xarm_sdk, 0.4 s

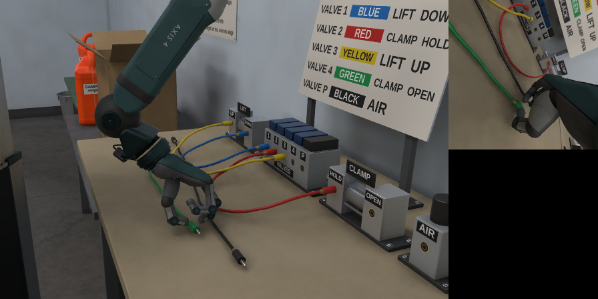R 336 -7 10, 15 -33 -93, 91 42 0, 7, tips 18 31 106, 18 63 107, 6 43 74. Base. Camera 444 -746 406, -7 95 -32, 100 8 1
arm.set_servo_cartesian([335.9, -7.5, 9.9, -180.0, 21.0, 115.0])
arm.set_gripper_position(65)
arm.move_thumb(17.7, 30.7, 105.9)
arm.move_index(18.0, 62.8, 107.5)
arm.move_middle(6.1, 43.2, 73.7)
base.move(0.0, 0.0, 0.0)

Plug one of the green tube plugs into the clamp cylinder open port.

arm.set_servo_cartesian([324.5, -13.4, 5.5, -180.0, 20.9, 113.6])
arm.set_gripper_position(78)
arm.move_thumb(17.7, 29.4, 106.4)
arm.move_index(18.0, 63.7, 107.8)
arm.move_middle(5.8, 43.5, 73.8)
base.move(0.2, 0.0, 0.0)
